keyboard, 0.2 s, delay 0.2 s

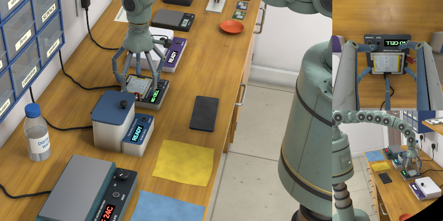R -56 953 1318, 0 100 0, -93 0 -37, 110, tips 0 -60 191, 58 -19 191, 37 51 191, -36 49 191, -59 -19 191. Camera 996, 2 63 78, 100 -3 0

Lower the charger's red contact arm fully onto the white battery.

> d3 s18 x1
